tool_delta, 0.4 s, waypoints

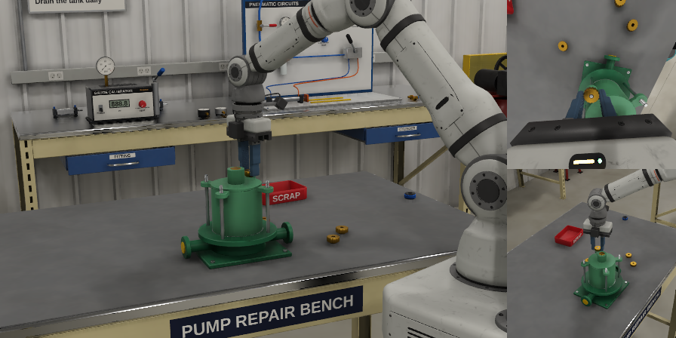R -17 372 1585, 0 100 0, 59 0 -80, 28. Camera 544, -1 23 97, 100 2 0

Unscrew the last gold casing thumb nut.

R499500499499500389490
